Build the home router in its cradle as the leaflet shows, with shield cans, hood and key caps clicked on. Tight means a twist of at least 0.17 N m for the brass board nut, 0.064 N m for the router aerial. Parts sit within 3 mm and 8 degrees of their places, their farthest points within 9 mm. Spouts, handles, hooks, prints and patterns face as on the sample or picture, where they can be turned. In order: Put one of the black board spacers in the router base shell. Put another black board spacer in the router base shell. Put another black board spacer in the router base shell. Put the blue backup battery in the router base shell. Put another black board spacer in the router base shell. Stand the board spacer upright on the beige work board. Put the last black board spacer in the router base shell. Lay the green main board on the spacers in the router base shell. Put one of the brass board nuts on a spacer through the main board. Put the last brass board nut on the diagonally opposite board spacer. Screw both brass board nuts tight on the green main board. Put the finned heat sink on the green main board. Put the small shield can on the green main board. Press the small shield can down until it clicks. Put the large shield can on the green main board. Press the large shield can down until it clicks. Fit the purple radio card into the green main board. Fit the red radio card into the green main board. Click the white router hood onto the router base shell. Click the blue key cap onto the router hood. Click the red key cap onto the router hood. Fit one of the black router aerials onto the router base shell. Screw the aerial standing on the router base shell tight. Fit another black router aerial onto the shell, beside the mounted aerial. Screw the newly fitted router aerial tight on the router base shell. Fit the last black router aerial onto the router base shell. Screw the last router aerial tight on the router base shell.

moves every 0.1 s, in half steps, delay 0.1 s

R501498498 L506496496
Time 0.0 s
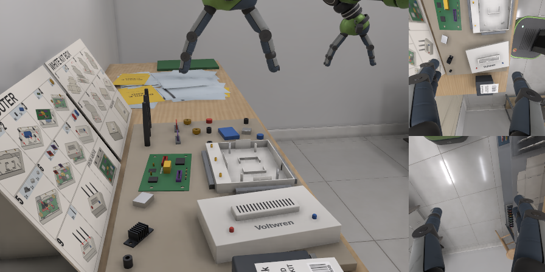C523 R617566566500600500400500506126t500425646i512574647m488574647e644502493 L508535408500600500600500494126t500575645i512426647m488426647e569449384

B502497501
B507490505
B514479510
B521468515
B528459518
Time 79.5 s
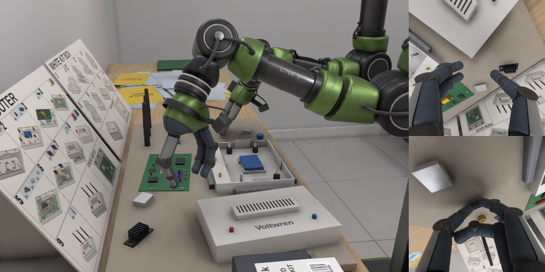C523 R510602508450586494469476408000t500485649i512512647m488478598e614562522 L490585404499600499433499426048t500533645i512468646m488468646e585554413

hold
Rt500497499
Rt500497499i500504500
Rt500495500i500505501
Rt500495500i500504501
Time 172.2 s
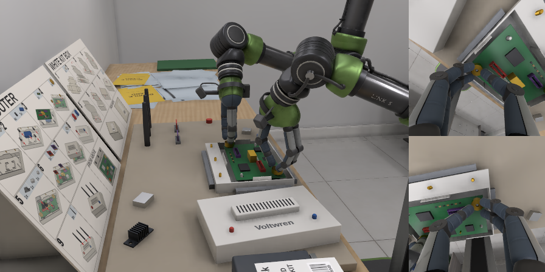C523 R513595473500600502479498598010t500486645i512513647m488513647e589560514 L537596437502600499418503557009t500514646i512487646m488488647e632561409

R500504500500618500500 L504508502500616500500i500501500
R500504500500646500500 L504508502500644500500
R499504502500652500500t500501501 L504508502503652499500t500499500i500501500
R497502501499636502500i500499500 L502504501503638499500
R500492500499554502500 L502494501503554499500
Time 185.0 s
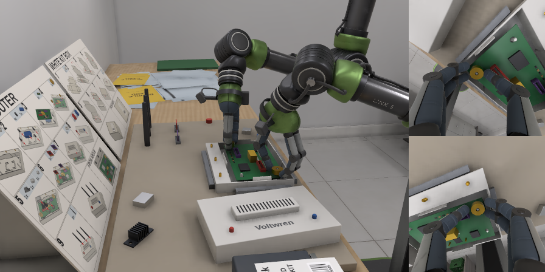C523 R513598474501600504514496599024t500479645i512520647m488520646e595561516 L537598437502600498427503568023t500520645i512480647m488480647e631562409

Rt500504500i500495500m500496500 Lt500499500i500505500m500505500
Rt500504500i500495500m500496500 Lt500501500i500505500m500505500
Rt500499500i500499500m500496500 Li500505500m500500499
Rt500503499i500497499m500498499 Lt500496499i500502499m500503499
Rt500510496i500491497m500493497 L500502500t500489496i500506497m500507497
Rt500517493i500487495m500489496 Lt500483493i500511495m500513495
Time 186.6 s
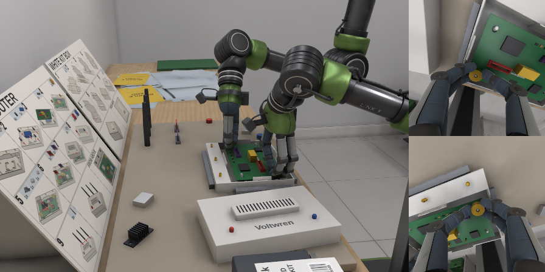C523 R513599474501600504514496599014t500483644i512515646m488515646e595561516 L536599437501600497465503594012t500516644i512491645m488484646e626562410

L504504500501528498500
L502500501500500500500
hold
hold
hold
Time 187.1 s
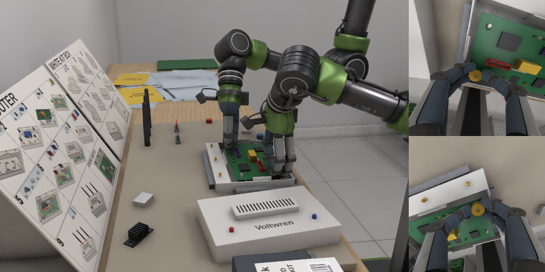C523 R513598474501600504514496599014t500483644i512515646m488515646e595561516 L536599437500600497472503596012t500516644i512490645m488483647e624562411

hold
R502500501500504500500 L503500499
R503500499500522500500
R503502499500544500500 Lm500517493
R504502497500560500500
R504502497500566500500
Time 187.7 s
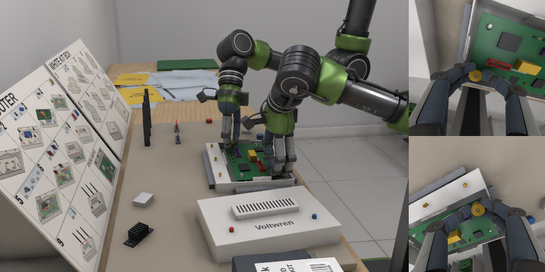C523 R513599473502600503533496594015t500483644i512515646m488516646e597561516 L536599437500600497472503596012t500516644i512490645m488483647e624562411

R504502497500568500500t500516494m500486495
R504502497500568500500
R504502497500568500500
R504502495499564502500m500485494
R504502495499546502500
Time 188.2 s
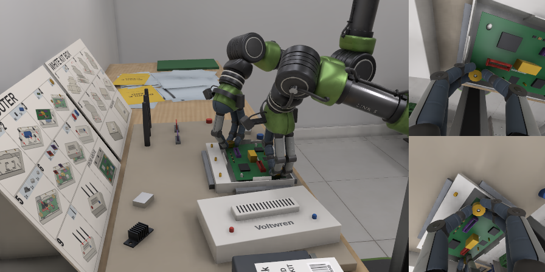C523 R513599474503600502574496567013t500485644i512514646m488516646e601562517 L536599437501600497472503596012t500516644i512490645m488483647e624562411

hold
R504502495500510500500
hold
hold
R503498499500500500500
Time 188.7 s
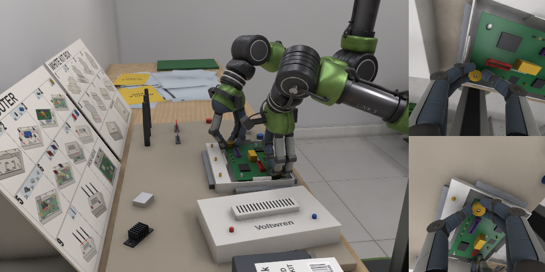C523 R513599474502600502581497559013t500485644i512514646m488516646e602562517 L536599437501600497472503596012t500516644i512489645m488483647e624562411

hold
hold
hold
R503498499 Lt500485494i500506498m500518493
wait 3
Rt500513495i500489496
Rt500506498i500495499m500493498
Rt500499500i500501500m500501500
Rt500498500i500502500m500502500
Rt500498500i500503500m500503500
Rt500497500i500503500m500503500
hold
Rt500499500m500501500
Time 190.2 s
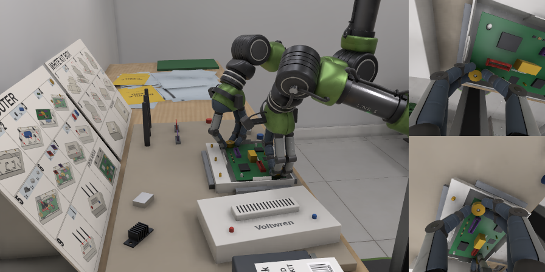C523 R513599473503600502581497559022t500480644i512518646m488520646e602562517 L536599437500600497472503596012t500516644i512489645m488483647e624562411

hold
R500498500500482500500
R500496500500452500500
R500494500500426500500 Li500505498m500519492
R502496501500414500500t500499500i500502500
R502496501500412500500t500498501i500503500m500501500
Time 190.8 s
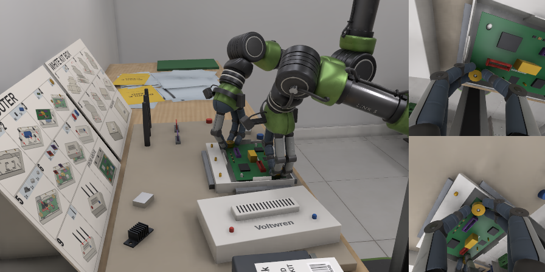C523 R513598474502600503556496583022t500480644i512519646m488520646e600561517 L536599437500600497472503596012t500516644i512489645m488483647e624562411

R503498499500412500500t500497501
R503498499500430500500
R503502499500458500500
hold
hold
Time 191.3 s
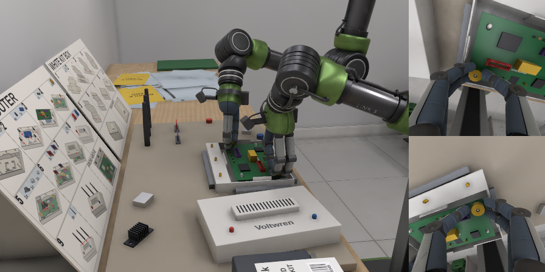C523 R513598473500600504514496599026t500478645i512521646m488521646e595561516 L536599437500600497472503596012t500516644i512489645m488483647e624562411

Rt500499500
hold
R502500501500500500500
hold
Rt500504500i500496500m500496500
hold
Rt500504500i500496500m500496500
Rt500504500i500496500m500495500
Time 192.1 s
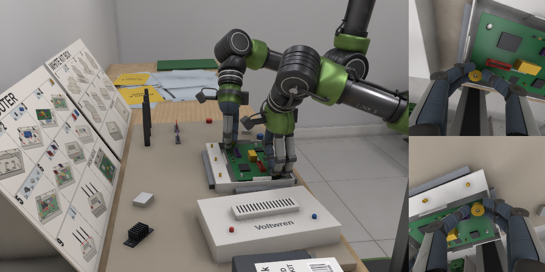C523 R513598474500600503514497599020t500481645i512518646m488518647e595561516 L536599437500600497472503596012t500516644i512489645m488483647e624562411

Rt500504500i500496500m500501500
Rt500499500i500496500m500501500
Rt500499500i500496500
Rt500501500i500501500m500499500
Rt500509497i500496498m500493498
Rt500515494i500491496m500489496
Rt500518492i500488495m500486495
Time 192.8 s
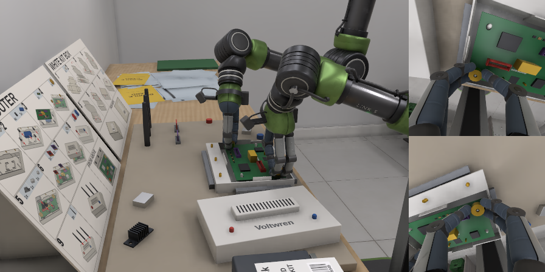C523 R513598473500600503514497599015t500483645i512514646m488517646e595561516 L536599437500600497472503596012t500516644i512489645m488483647e624562411

hold
R502500501500514500500i500488495
R502502501500536500500
R503502499500554500500i500489496
R503502499500564500500 Li500504499m500520491
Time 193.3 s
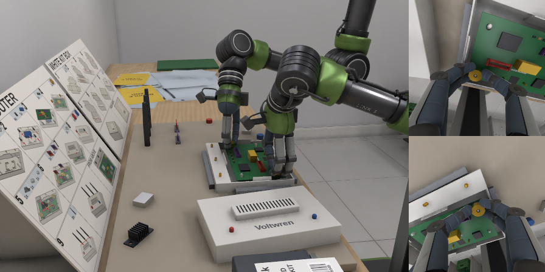C523 R513599473501600503530496595013t500485644i512513645m488516646e597561516 L536599437500600497472503596012t500516644i512489645m488483647e624562411

R503502499500566500500
R503502499500568500500
R503502499500560500500 Lm500519492
R503502499499546502500
R504502497499532502500
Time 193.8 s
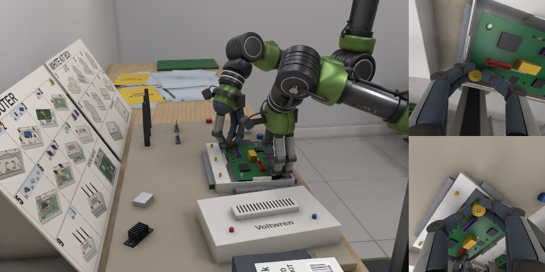C523 R512599473503600503566496575013t500485644i512513646m488517646e600561517 L536599437500600497472503596013t500516644i512489646m488483646e624562411

R503498499500496500500 L502500501500500500500
Rt500515494m500485494
hold
hold
hold
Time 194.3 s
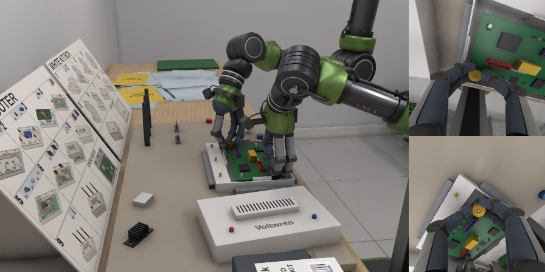C523 R512598474502600503566496575014t500484645i512513646m488518647e601562517 L536598437501600497472503596014t500516645i512489646m488482647e624562411

Rt500512496i500492497m500488496 Lt500489496m500516494
Rt500505499i500497499m500495499 L503498499t500496499i500502500m500506498
Rt500499500i500501500m500501500 Lt500501500i500499500m500499500
Rt500498500i500502500m500502500 Lt500502500i500498500m500498500
R503500499t500497500i500503500m500503500 Lt500503500i500496500m500497500
Rt500496500i500504500m500504500 Lt500503500i500495500m500496500
Rt500490500i500513500m500509499 Lt500512500i500484500m500489499
Rt500492501i500514501m500506500 Lt500514501m500492500
L500500500t500514501i500490501
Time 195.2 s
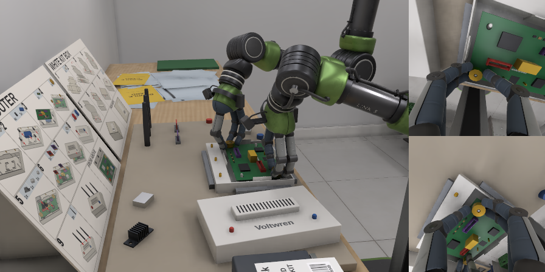C523 R512599474503600503566496575025t500478645i512519646m488523647e601562517 L536598437501600497472503596025t500522645i512482646m488477647e624562411

Rt500495501i500505501 Lt500510500
Rt500495501i500505501 Li500498501
Rt500495501 Lt500502500i500497501
Rt500494501i500505501 Lt500495501
Rt500493501 Lt500494501
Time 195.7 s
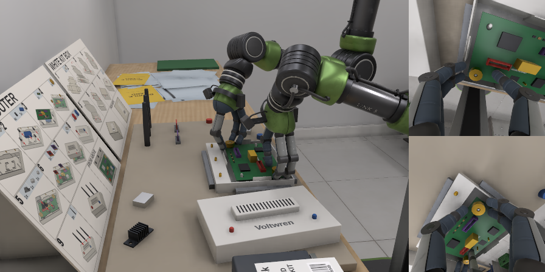C523 R513598473503600503566496575034t500475645i512525646m488527647e601561517 L536598437500600497472503596047t500536645i512473646m488472647e624562411

R500498500i500506501 L502498501t500494500i500497501
R499484502500496500500t500493501 L501484498500502500500t500495500
R501468503500488500500t500493501i500504501 L497466496500506500500i500497501
R502460510498464499500t500494501i500499500 L484450488501528503500t500499500i500499500
R509466518498434499500t500501500i500497500 L469448476502554510500t500501500i500501500
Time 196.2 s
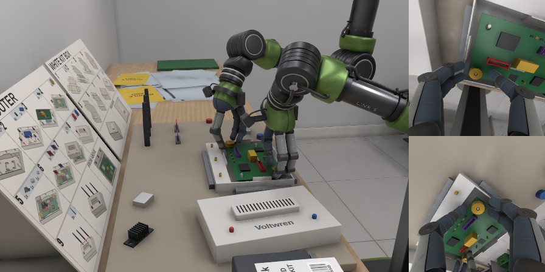C523 R513595474503600503563496577043t500468646i512531647m488527647e599561517 L536595436500600497475503597041t500529646i512470647m488472647e622562411

R511478523496410498500t500504500 L458462467501576525500i500501499
R512488526496398498500 L456478463500584542500
R513494528496394505500 L456490463496586554500
R514496527494394513500 L457496464489584561500
R516498527494400531500 L455498465480582561500
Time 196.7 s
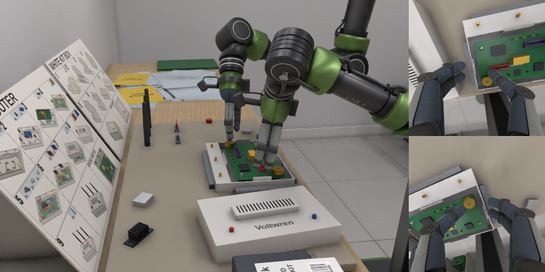C523 R514592478501600502509497600039t500471646i512528647m488527647e595561517 L527589430479598501523503597041t500530646i512471646m488472647e617562411

R517500526494406546500 L455500465469580560500
R517500526497410558500 L453500464458578555500
R517500524501412563500 L451502463449578551500
R516500523511414565500 L447500462441576540500
R515502525519416567500 L446500461436576532500
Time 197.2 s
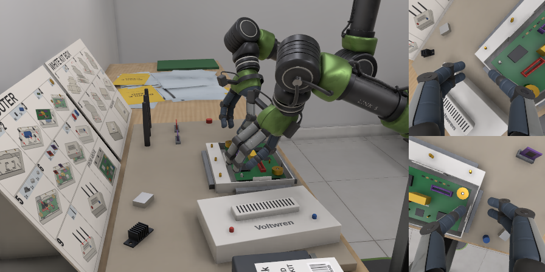C523 R517592484470595490443490581038t500472646i512528647m488527647e604562519 L516589422442581505564543564041t500530646i512471646m488472647e620562411

R515502525530418563500 L444498460430574522500
R515502525539418557500 L444500460426572516500
R517500526551418547500 L441498461427572505500
R514500527561418540500 L441498461427572494500
R514500527567418532500 L441496461430572480500
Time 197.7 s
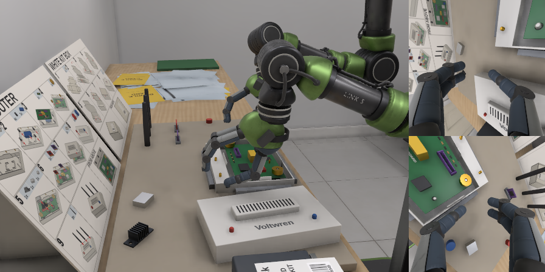C523 R519592490439577480421443521038t500472646i512528647m488527647e621561523 L502589412431573502572568486041t500530646i512471646m488472647e609561411

R512498526572420526500 L441496461434574471500
R514498527573420519500 L443496462441574461500
R512498526574420513500 L443496462450576452500
R512498526573420504500 L444496464458578444500
R510498525572420492500 L446496465467580440500
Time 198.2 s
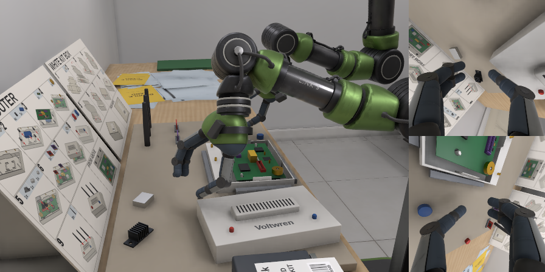C523 R522592495438576482443440444038t500472646i512528647m488527647e624561527 L490589404453588500558531424041t500530646i512471646m488472647e586555413

R510498525569420482500 L446496465476582440500
R508496524564418473500 L447496463484584441500
R507496523557416465500 L445496463490588451500
R507496523552416456500 L444500460495592464500
R507498523544414450500 L446508461500594482500
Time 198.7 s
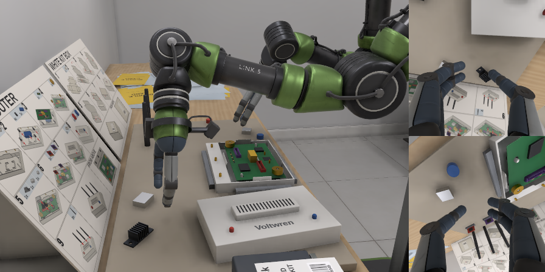C523 R524592501461591490487484402038t500472646i512528647m488527647e617561524 L478589396495600502506502400041t500530646i512471646m488472647e565542411

R508496521536412448500 L447516462501592494500
R509498522527408453500 L459528469502574501500
R509498522519404460500 L473534478501552503500
R511500528510398474500 L487528489503528504500
R513500528504394487500 L497516496
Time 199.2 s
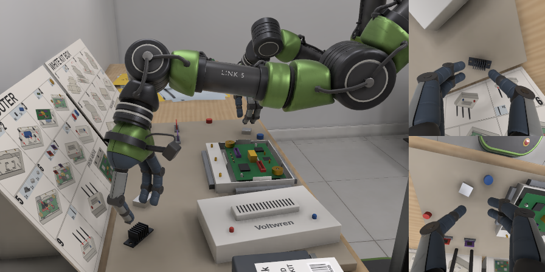C523 R526592506498600499551500414038t500472646i512528647m488527647e613562522 L469594389503600503452504412041t500530646i512471646m488472647e562540407

R515506529499394497500 L502504501
R514512527499400502500 L504498502499500502500
R510522520498420504500
R507528514498444504500
R505524509499468502500
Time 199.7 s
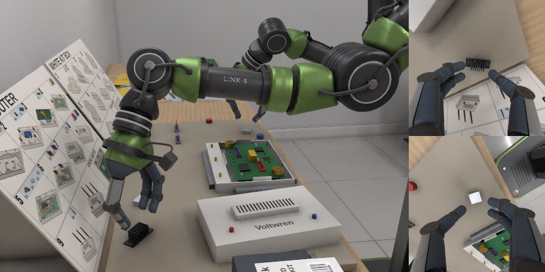C523 R528594511502600500595498469038t500472646i512528647m488527647e626560524 L468595388502600503450503414041t500530646i512471646m488472647e563541407

R503514504
R502504501
hold
hold
L503516499
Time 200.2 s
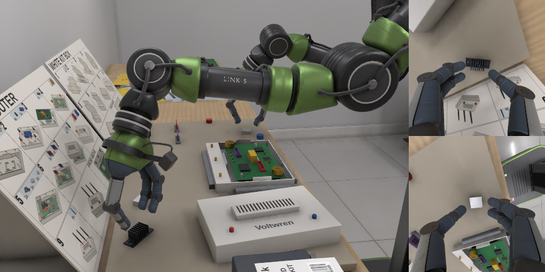C523 R528597512501600500598498478038t500472646i512528647m488527647e627560524 L468595388502600503450503414041t500530646i512471646m488472647e563541407

L503534499500498500500
L503542499
L502534501
L502518501
hold
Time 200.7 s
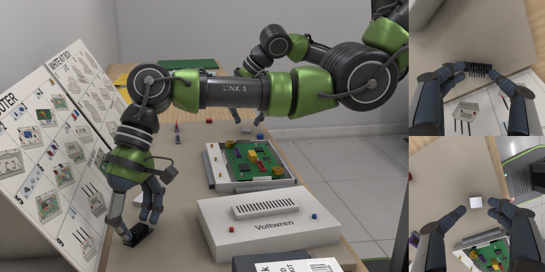C523 R528597512501600500598498478038t500472646i512528647m488527647e627560524 L468602388502600503450504413041t500530646i512471646m488472647e563540407

L503500499
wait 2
Lt500495500i500504500m500505500
L502498501
Lt500495500i500505500m500505500
Lt500495500i500504500m500505500
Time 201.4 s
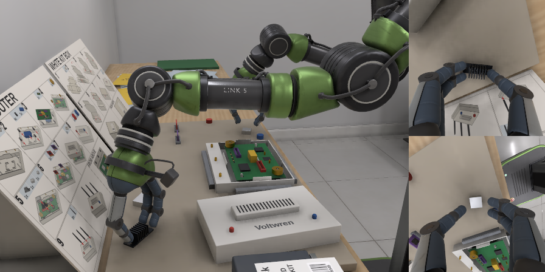C523 R528597512501600500598498478038t500472646i512528647m488527647e627560524 L469602388502600503450504413034t500526646i512474646m488475647e563541407

Lt500495500i500504500m500505500
Lt500495500i500504500m500505500
Lt500500499i500504501m500501500
Lt500496499i500502500m500503499
Lt500491497i500505498m500507498
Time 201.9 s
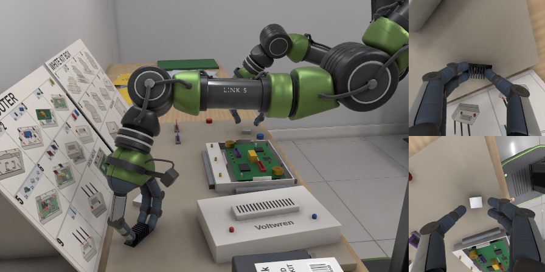C523 R528597512501600500598499478038t500472646i512528647m488527647e627560524 L469602388502600503450504413028t500523646i512478647m488478647e563541407

Lt500486495i500508496m500510496
L502494501t500486495i500509497m500511496
L504478502500496500500
L508458506500490500500
L518440518498472499500i500510497
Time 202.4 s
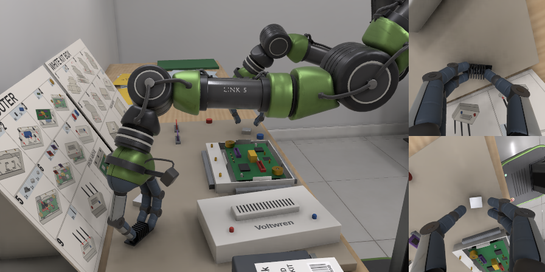C523 R528597512501600500598498478038t500472646i512528647m488527647e627560524 L469601388502600503451504413025t500521645i512478646m488479647e563541407

L532436531498450499500
L544446543498432499500
L552464549497420501500
L554480550500420513500
L552492549501422529500
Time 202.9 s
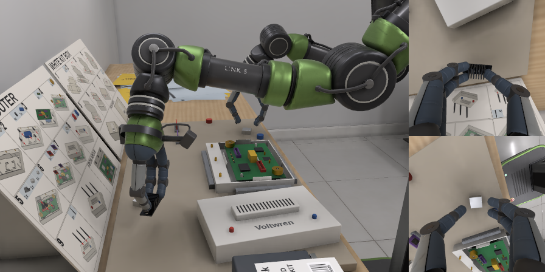C523 R528597512501600500598498478038t500472646i512528647m488527647e627560524 L476590396500600502491502400025t500521645i512478646m488479647e565542412

L554498546506426543500
L554500546511428547500
L553500543518430551500
L550500544524432551500
L551502542531432550500
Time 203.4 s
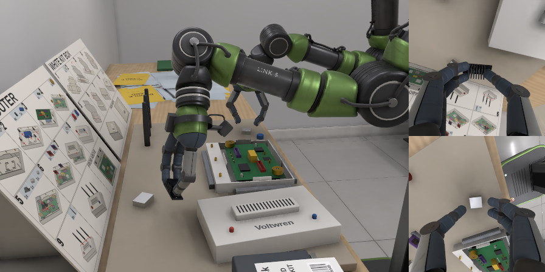C523 R528597512501600500598498478038t500472646i512528647m488527647e627560524 L486589406466594501542516411025t500521645i512478646m488479647e584554414

L550502544538434547500
L552502545545436541500
L551500547551438533500
L553500547558438523500
L552500549562438514500
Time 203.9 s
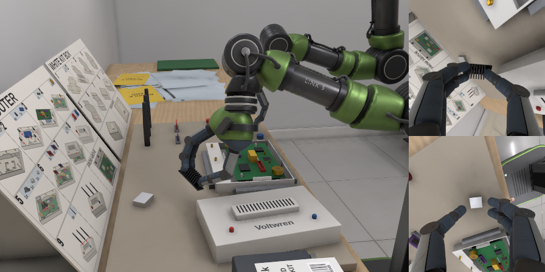C523 R528597512501600500598498478038t500472646i512528647m488527647e627560524 L496589416437578503566555449025t500521645i512478646m488479647e603560413

L554500550564438504500
L554500550565438498500
L554498550565440489500
L552498549563440484500
L549498550560440477500
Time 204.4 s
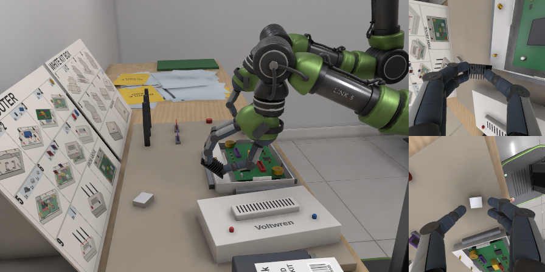C523 R528597512501600500598498478038t500472646i512528647m488527647e627560524 L507589428434574508575565513025t500521645i512478646m488479647e614562412

L549498550557438469500
L547498549549438462500
L546496547542438454500
L542496547531436448500
L542496547524434445500
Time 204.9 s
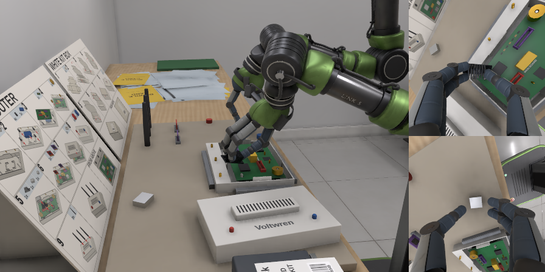C523 R528597512501600500598498478038t500472646i512528647m488527647e627560524 L517589438450586511568531567025t500521645i512478646m488479647e615562412

L542498547516432443500
L542498547511432445500
L541500544504430446500
L541500544496428452500
L541504544494430462500
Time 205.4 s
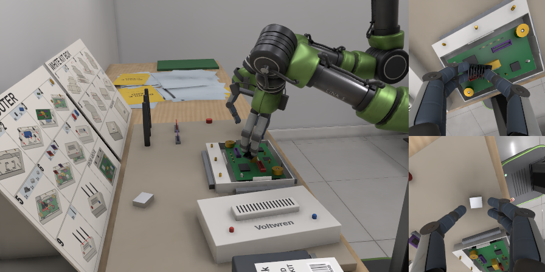C523 R528597512501600500598498478038t500472646i512528647m488527647e627560524 L527589448485599502531502595025t500521645i512478646m488479647e609561414

L540508541494436475500
L533514533497448488500
L525518523500462496500
L515514511500478500500
hold
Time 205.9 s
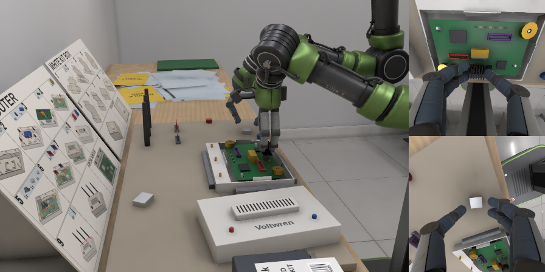C523 R528597512501600500598499478038t500472646i512528647m488527647e627560524 L534592456501600497491503600025t500521645i512478646m488479647e613561414

hold
hold
L503500499
R502504501 L504502500503502499500
R502508501500498500500 L504506500504504500500
R500512500 L504506500503506499500
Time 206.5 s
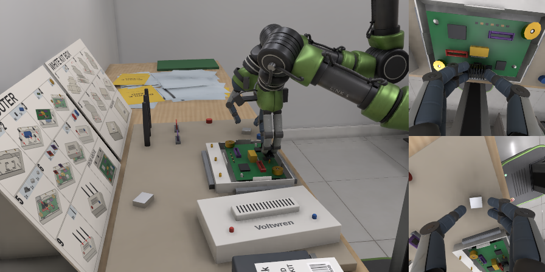C523 R528597512501600500598498478038t500472646i512528647m488527647e627560524 L534593456501600497489503599025t500521645i512478646m488479647e614562413

R500512500 L503506499
R500512500 L503504499500502500500
R502512501 L501504498
R503512499 L503506499
R503512499
